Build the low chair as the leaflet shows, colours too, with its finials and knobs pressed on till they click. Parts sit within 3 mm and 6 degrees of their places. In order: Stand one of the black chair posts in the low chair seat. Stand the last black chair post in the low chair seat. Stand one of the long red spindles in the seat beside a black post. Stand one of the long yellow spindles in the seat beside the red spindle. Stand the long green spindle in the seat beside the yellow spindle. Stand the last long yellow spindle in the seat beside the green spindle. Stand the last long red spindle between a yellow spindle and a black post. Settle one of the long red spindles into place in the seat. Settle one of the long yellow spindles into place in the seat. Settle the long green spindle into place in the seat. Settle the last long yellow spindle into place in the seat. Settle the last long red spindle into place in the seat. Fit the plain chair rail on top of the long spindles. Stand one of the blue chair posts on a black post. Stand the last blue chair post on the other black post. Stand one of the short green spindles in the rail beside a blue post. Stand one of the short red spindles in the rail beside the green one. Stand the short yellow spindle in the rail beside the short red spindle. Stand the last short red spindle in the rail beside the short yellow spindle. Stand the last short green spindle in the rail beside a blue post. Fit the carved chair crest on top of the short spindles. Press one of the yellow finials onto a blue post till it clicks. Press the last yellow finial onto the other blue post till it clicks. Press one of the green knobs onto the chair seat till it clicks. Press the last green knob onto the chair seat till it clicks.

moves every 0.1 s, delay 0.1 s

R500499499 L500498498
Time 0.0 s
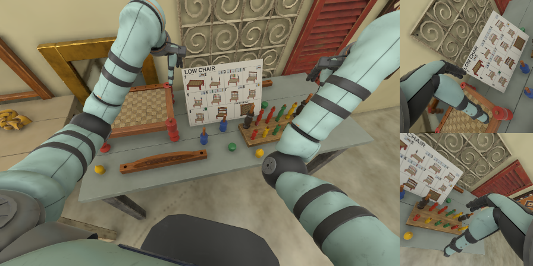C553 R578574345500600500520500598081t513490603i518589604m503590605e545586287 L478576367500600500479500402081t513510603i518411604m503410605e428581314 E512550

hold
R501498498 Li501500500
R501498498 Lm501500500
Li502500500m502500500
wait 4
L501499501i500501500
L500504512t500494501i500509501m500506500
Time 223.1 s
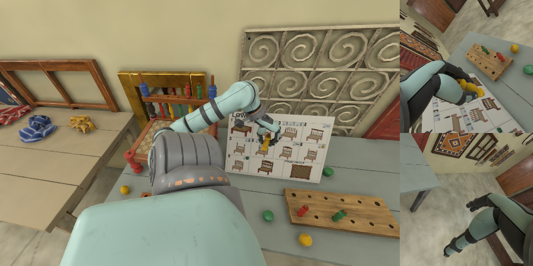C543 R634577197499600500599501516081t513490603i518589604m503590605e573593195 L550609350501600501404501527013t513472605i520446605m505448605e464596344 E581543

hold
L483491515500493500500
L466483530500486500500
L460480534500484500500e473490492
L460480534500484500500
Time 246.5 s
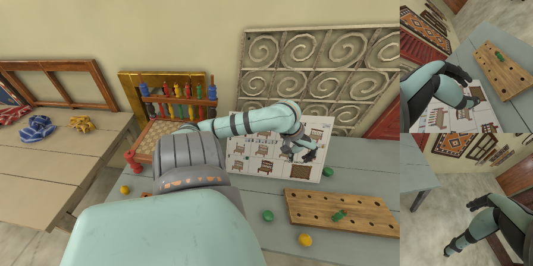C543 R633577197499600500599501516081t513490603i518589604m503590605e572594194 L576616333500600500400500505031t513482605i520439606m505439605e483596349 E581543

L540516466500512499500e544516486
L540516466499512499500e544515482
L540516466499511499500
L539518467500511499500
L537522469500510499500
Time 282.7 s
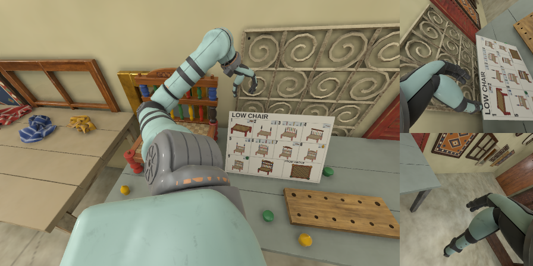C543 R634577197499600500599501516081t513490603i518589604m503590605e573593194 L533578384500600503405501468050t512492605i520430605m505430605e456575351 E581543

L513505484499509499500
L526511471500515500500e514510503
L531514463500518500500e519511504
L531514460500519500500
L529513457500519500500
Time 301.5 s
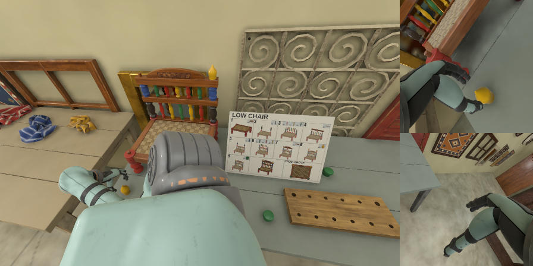C543 R634577197499600500599501516081t513490603i518589604m503590605e573594194 L400657340500600499458499409049t513492605i520430605m505430606e452618288 E581543

L500513501e500500495
L500518501
L500519500
L500515500
L500510499
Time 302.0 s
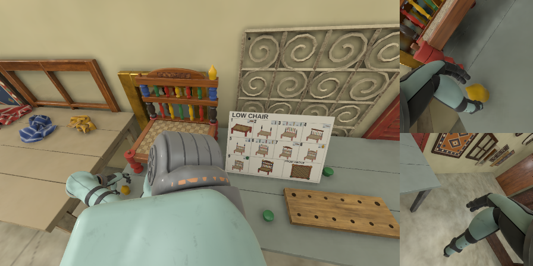C543 R634577197499600500599501516081t513490603i518589604m503590605e573594195 L400665341500600500458500409049t513492605i520430605m505430606e452618288 E581543

L500505499
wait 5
L500499500
hold
hold
hold
Lt500495500i500505500m500505500
hold
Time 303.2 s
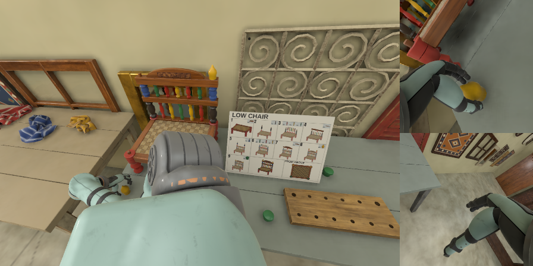C543 R634577197499600500599501516081t513490603i518589604m503590605e573594195 L400668341499600500458500409049t513492605i520430605m505430606e452618288 E581543

Lm500506500
Lt500496500i500505500m500506499
Lt500496500i500505500m500506499
Lt500496500i500505500m500506500
Lt500496500i500505500m500505500
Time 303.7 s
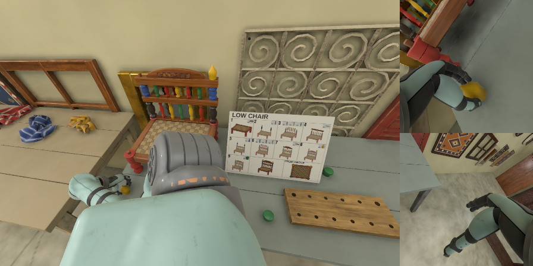C543 R634577197499600500599501516081t513490603i518589604m503590605e573594195 L400668341499600500458500409036t513486605i520437605m505438605e452618288 E581543

Lt500499500i500505500m500502500
Lt500501500i500505500m500499500
Lt500495499i500502499m500503499
Lt501487498i500503499m500506499
Lt501485497i500504499m500507498
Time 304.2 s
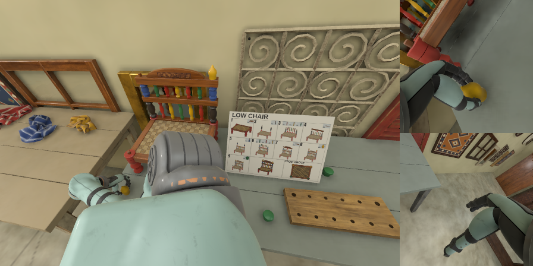C543 R634577197499600500599501516081t513490603i518589604m503590605e573594195 L400668341499600500458500409032t513486605i520442606m505440605e452618288 E581543

L501492500500499500500t501489498i500504499m500505498
L501482500500497500500t501488498i499505499m500506498
L501471503500495500500
L501462506500492500500e501500497
L502456511500490500500t501487498i499506499m500507498
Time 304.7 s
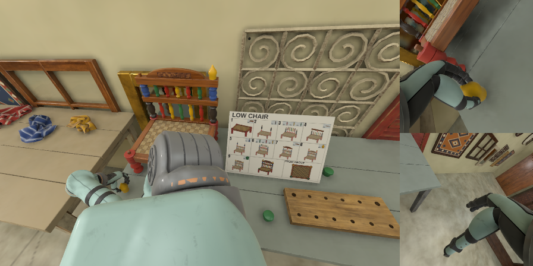C543 R634577197499600500599501516081t513490603i518589604m503590605e573594194 L401661341499600500462499407030t513483604i520441605m505441605e452618286 E581543

L503453517501489499500t501485497
L504453522501490499500t501484496i499508498m499508497e493496507
L504454525500490500500e491495513
L505455528500490500500e489493515
L506457530501490500500m500508497e488492517
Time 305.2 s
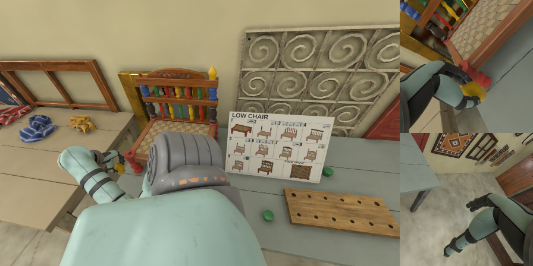C543 R634577197499600500599501516081t513490603i518589604m503590605e573594194 L403636352499600500481499402029t513483604i520441605m505441605e450617289 E581543

L506458531501490500500e487490520
L507459531501491500500e487488523
L507459532501492501500e487485525
L507460534501492501500t500489498i500505499m500506499e487483527
L507461535502492500500e488481529
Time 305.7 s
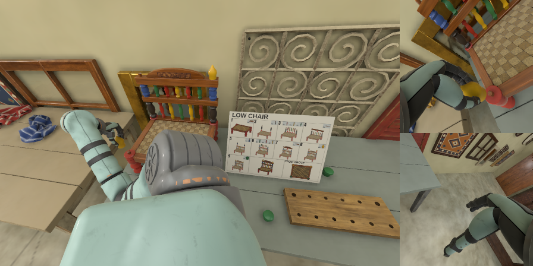C543 R634577197499600500599501516081t513490603i518589604m503590605e573594194 L406614369498600500499500400029t513483604i520442605m505442605e442610300 E581543

L507462535502492500500e490480530
L508463535501492501500i499505499m500506498e492478531
L508463536501493501500t501488498e494476532
L508463536502493501500t501486497i499506498m500507497
L509464537502493501500t501484496i499507498m500508497
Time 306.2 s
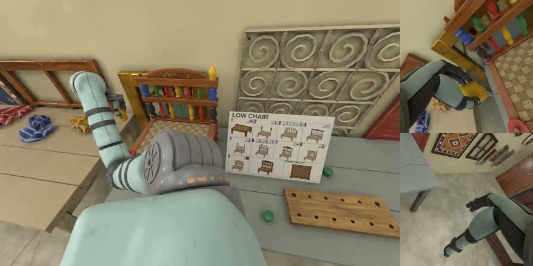C543 R634577197499600500599501516081t513490603i518589604m503590605e573594194 L410594390497600501514501401029t513483604i520441605m505441606e437598317 E581543

L509465538501493500500
L509466538501493500500
L509467538501493500500
L509468539501493500500e510462532
L510469540501493500500
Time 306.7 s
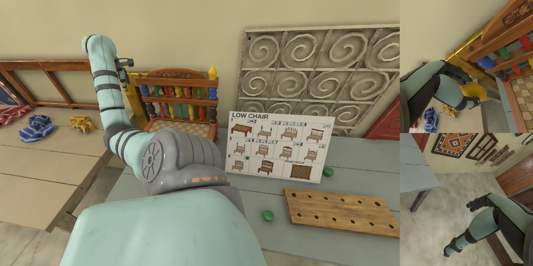C543 R634577197499600500599501516081t513490603i518589604m503590605e573594194 L415575411497600501528502404029t513483604i520442605m506442605e436578335 E581543

L510470541501492499500
L509474541500492499500
L508480539500491499500
L507492529501492499500
L504507514501495499500
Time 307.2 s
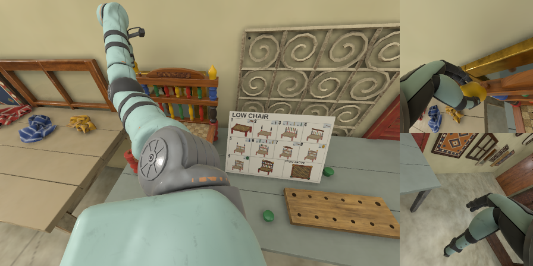C543 R634576197499600500599501516081t513490603i518589604m503590605e573593194 L420561434499600499542500409029t513483604i520442605m506442605e446550350 E581543

L500512505501497500500
Lt502486498i499506499m500507498
Lt501489498i499504499m500506498
hold
hold
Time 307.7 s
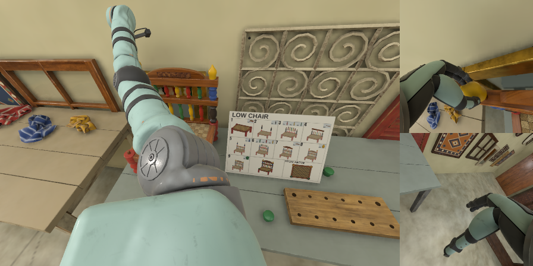C543 R634576197499600500599501516081t513490603i518589604m503590605e573593194 L421564439499600500547500412029t513483605i520442605m506442605e450547352 E581543

hold
L499499498
L498499497
hold
hold
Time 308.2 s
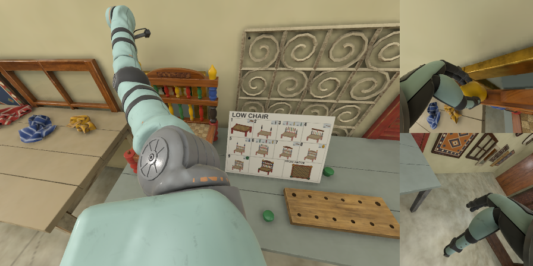C543 R634577197499600500599501516081t513490603i518589604m503590605e573593194 L421565439499600500547500412029t513483605i520441605m506441605e449548352 E581543

hold
L499501497
L499504497499500501500
L499505498
L500504498
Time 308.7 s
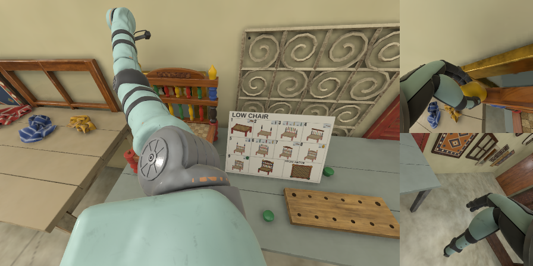C543 R634577197499600500599501516081t513490603i518589604m503590605e573593194 L421566438498600499547500412029t513483605i520441605m506441605e449549352 E581543

L500504498
L499504498
L499504498
L499504498
L500503499
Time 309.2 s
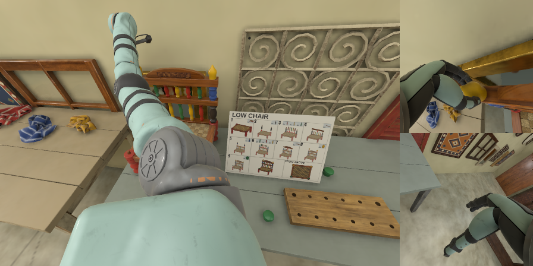C543 R634576197499600500599501516081t513490603i518589604m503590605e573593194 L421569438498600499547500412029t513483605i520441605m506441605e449552351 E581543

L500502498
L499501498
hold
Lt501488498i500505499
hold
Lt501485497i499507499m499508497
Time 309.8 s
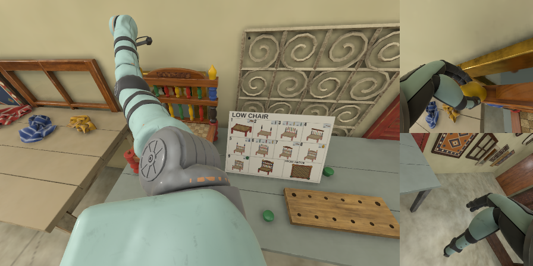C543 R634577197499600500599501516081t513490603i518589604m503590605e573593194 L421571438498600499547500412029t513483605i520441605m506441605e448553351 E581543

Lt502476493i498511497m499512495
Lt503469489i498515496m499516493
L499501499t503465487i498516495m499517493
L499503500t502473491i499513496m500514494
L499505500t502471490m500515494
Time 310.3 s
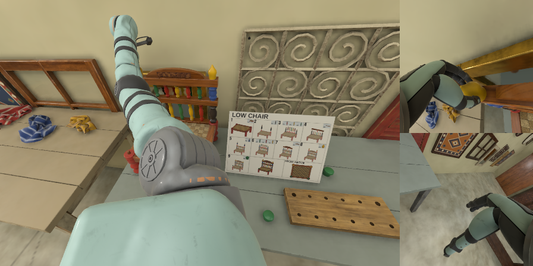C543 R634577197499600500599501516081t513490603i518589604m503590605e573593194 L421571439498600499547500412028t514482604i520442605m505442605e448553352 E581543

L498507500t502468488i498515495m500516493
L498508501t503465485i498517494m499518492
L498509501
Li498517495
Lm500517493
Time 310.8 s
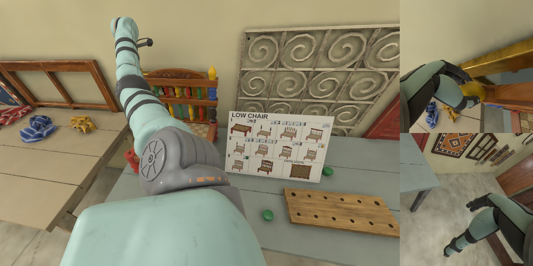C543 R634577197499600500599501516081t513490603i518589604m503590605e573593196 L421572440498600500547501412027t513482604i520442605m504442605e449553353 E581543

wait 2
L497506501
L497503500
L498500499
L498498498
L498496498
L499495498
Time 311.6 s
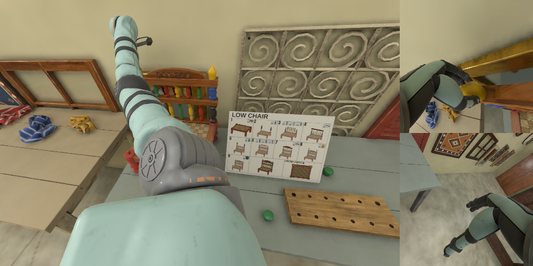C543 R634577197499600500599501516081t513490603i518589604m503590605e573593194 L421571439498600499547500412027t513481604i520442605m504442605e448553351 E581543

Lt503468488i498516495m501516493
Lt503467487i498517495m501517493
Lt503465485i498517494m500518492
hold
Lt503467487i497516495m499517493
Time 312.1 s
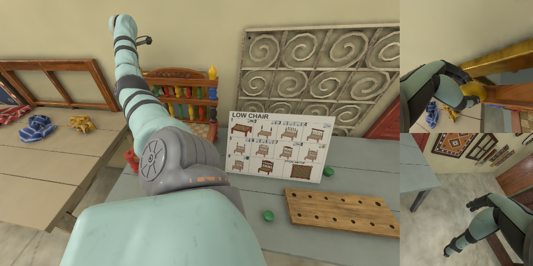C543 R634576197499600500599501516081t513490603i518589604m503590605e573593194 L421571438498600499547500412027t513482604i521442605m505441605e449553351 E581543

L500498497t502483496i499508498m500509497
L500500497t501500500i501500500m501500500
Lt500501500i501499500m501499500
Lt500501500i500498500m501498500
Lt500501500i500498500m500498500
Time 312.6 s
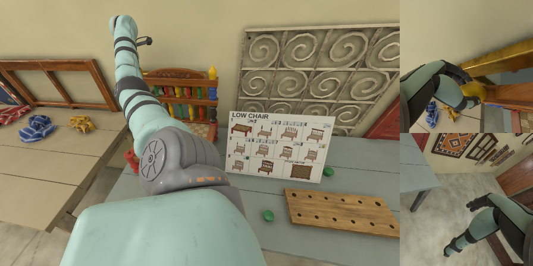C543 R634576197499600500599501516081t513490603i518589604m503590605e573593194 L421571438498600499547500412031t514484604i521441605m505440605e448554351 E581543

Lt500503500i500497500m500497500
L499491499t500508500i500491500m500491500
L499479498t499511500i499487500m500487500
L500468496t499508500i499491500m500491500
L502462492
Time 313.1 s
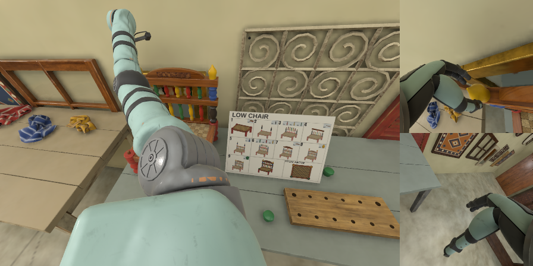C543 R634576197499600500599501516081t513490603i518589604m503590605e573593194 L421565438498600499547500412050t513492604i520429605m506429606e449550351 E581543

L508465484t500501500
L513474474
L512484471
L510490474
L507493483
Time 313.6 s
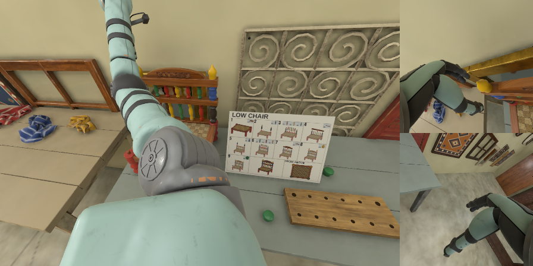C543 R634577197499600500599501516081t513490603i518589604m503590605e573593194 L426551428498600500547501412054t513494604i520427605m506427605e447552350 E581543

L503496492
L500499497
hold
hold
B503496497
B510486489
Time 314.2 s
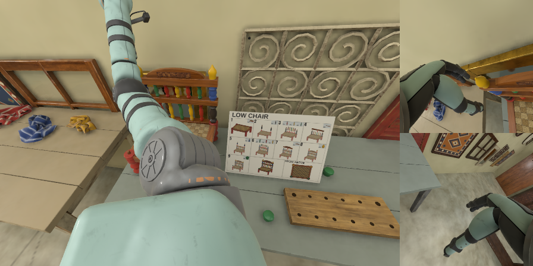C543 R634576197499600500599501516081t513490603i518589604m503590605e573593194 L427550425498600499547500412054t513494604i520427605m506427605e447555350 E581543

B519474479
B526464470
B530458465
B531457465
B529460468
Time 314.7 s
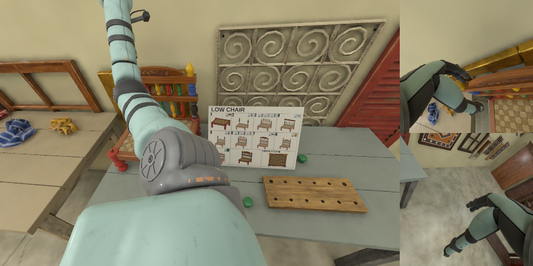C544 R634577196499600500599501516081t513490603i518589604m503590605e574593192 L428550424498600499547500412054t513494604i520427605m506427605e447555349 E581543

B523468474
B515479482
hold
hold
hold
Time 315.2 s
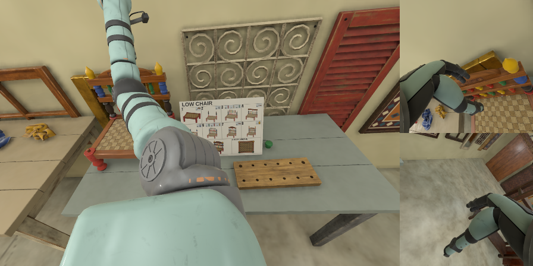C543 R632577198499600500599501516081t513490603i518589604m503590605e570593197 L426549425498600499547501412054t513494604i520427605m506427605e444555352 E581543

hold
hold
hold
hold
hold
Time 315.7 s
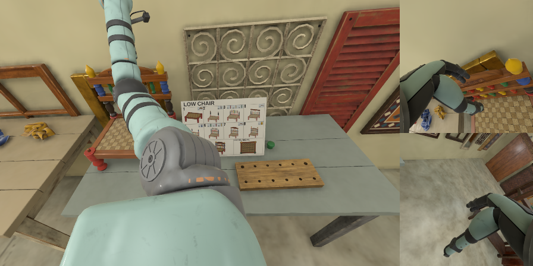C543 R634577197499600500599501516081t513490603i518589604m503590605e573593194 L427550425498600499547500412054t513494604i520427605m506427605e447555350 E581543

hold
R498498500
Le493496496
Le486492491
Le485490490
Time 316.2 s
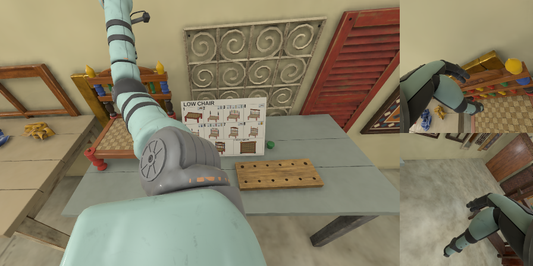C543 R634576197499600499599501516081t513490603i518589604m503590605e573593194 L427551425498600499547500412054t513494604i520427605m506427605e446554349 E581543

hold
hold
hold
hold
hold
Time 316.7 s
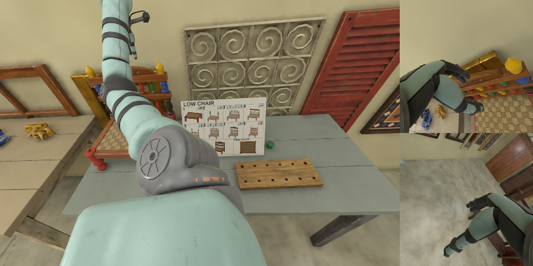C543 R634576197499600500599501516081t513490603i518589604m503590605e573593194 L427550425498600499547500412054t513494604i520427605m506427605e442551347 E581543

L511488494501502500500e507502506
L524483489501504500500e510505508
L535496486500505500500e506516503
L542513484500506500500e499525499
L544522481499508500500e496528493
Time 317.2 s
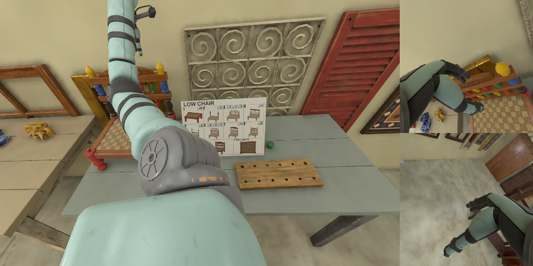C543 R634577197499600500599501516081t513490603i518589604m503590605e573593194 L437548422498600500543501410054t513494604i520427605m506427605e444555348 E581543

L544524479499508499500
L543523476499508499500
L542523474499509499500e488513487
L542523473499509498500
L542523473499509498500
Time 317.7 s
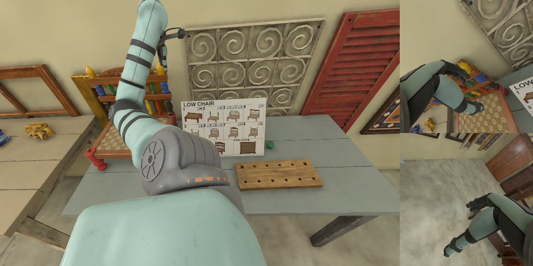C543 R634577197499600500599501516081t513490603i518589604m503590605e573594194 L461561411497600501529502404054t513494604i520427605m506427605e440568343 E581543

L541523474499510499500
L541523474499510499500e501513496
L542523474499510499500e504512499
L543523475499511499500e506511501
L543523477499511499500e510513503
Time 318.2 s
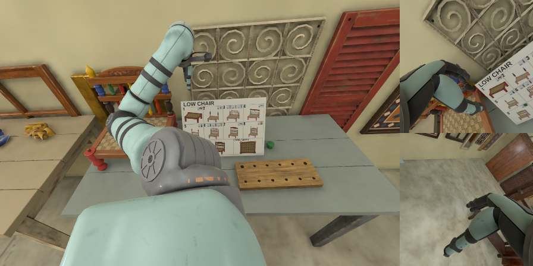C543 R634577197499600500599501516081t513490603i518589604m503590605e573593194 L485574397497600501511501401054t513494604i520427605m506427605e438574339 E581543

L543524479499511499500e514514505
L545524481499511499500e519515508
L545524484499511499500e522517509
L546524488499512499500e525518509
L547524491499512499500e529519509
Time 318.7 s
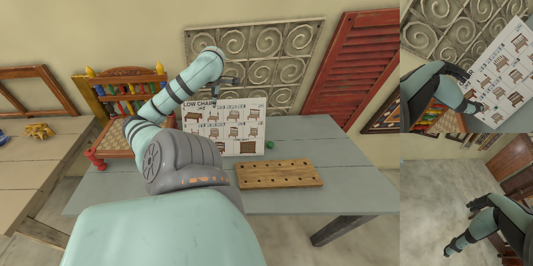C543 R634577197499600500599501516081t513490603i518589604m503590605e573593194 L509588387498600501491501400054t513494604i520427605m506427605e447581343 E581543

L547524495500512499500e531520508
L547524498500511499500e533520506
L547524501500511499500
L547524504500512499500
L546524507500511499500
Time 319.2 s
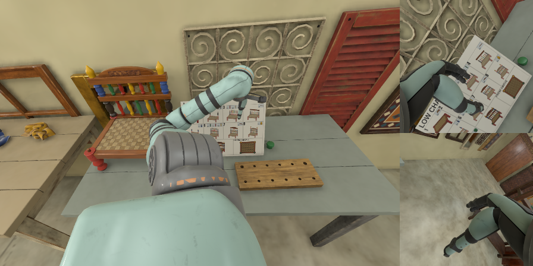C543 R634577197499600500599501516081t513490603i518589604m503590605e573593194 L535602386498600500470500405054t513494604i520427605m506427605e463591347 E581543

L546524509500511499500
L545526510500511498500
L543529511500510498500
L540532512501509499500
L537534512501509499500
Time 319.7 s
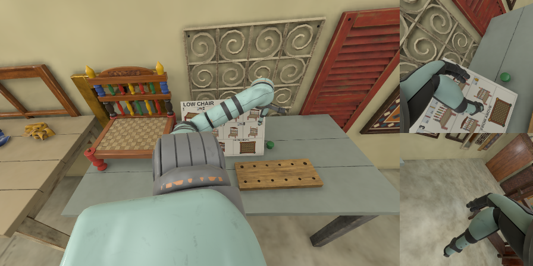C543 R634577197499600500599501516081t513490603i518589604m503590605e572594194 L561618392499600500451499413054t513494604i520427605m506427605e481595350 E581543

L534538512500509499500
L530541511500509499500
L524545510501509499500
L518547509501508499500
L511546506501507499500
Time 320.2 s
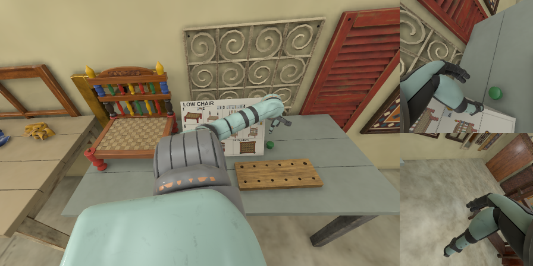C543 R633577197499600500599501516081t513490603i518589604m503590605e572594194 L579640398499600500437499422054t513494604i520427605m506427605e497598348 E581543

L505542504501505499500
L501534502501504499500
L499525500500503499500
L499513499
hold
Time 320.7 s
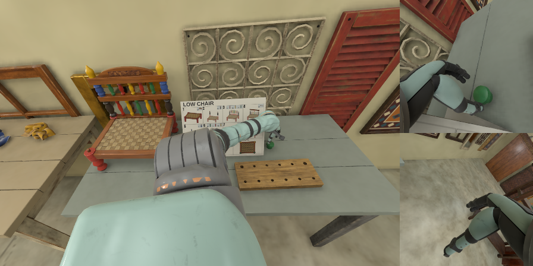C543 R633577197499600500599501516081t513490603i518589604m503590605e572593194 L582661401500600500430500429054t513494604i520427605m506427605e506601344 E581543

L499499499501500500500
hold
hold
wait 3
L499497500
hold
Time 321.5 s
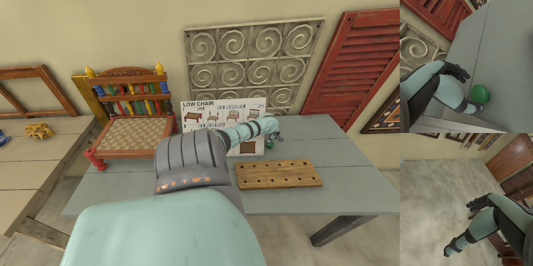C543 R633577197499600500599501516081t513490603i518589604m503590605e572593194 L583663401500600500430500429054t513494604i520427605m506427605e506601344 E581543

hold
hold
L499506498
L498513498
L499513499
L499509499
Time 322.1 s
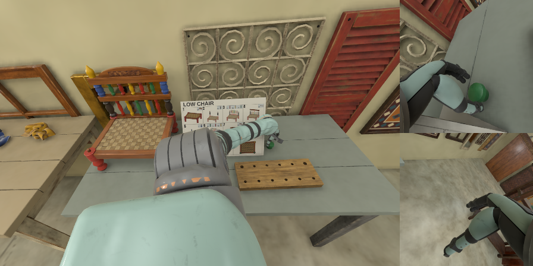C543 R633577197499600500599501516081t513490603i518589604m503590605e572594194 L582666401500600500430500429054t513494604i520427605m506427605e508602343 E581543

L499504498
L499500498500500500500
L499498499
hold
Lt500497500i500503500m500503500
Lt500494500i500505500m500505500
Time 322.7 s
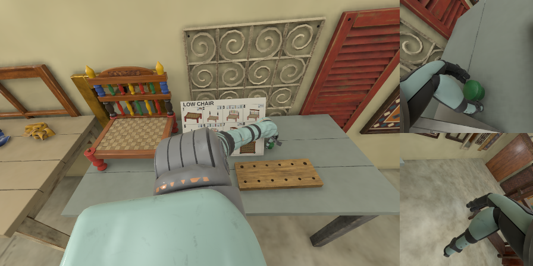C543 R633577197499600500599501516081t513490603i518589604m503590605e572593194 L582669401500600500430500429054t513494604i520427605m506427605e509602343 E581543

Li500505500m500505500
Lt500495500i500505500m500505500
Lt500496500i500505500m500505500
Lt500496500i500505500m500505500
Lt500496500i500505500m500505500
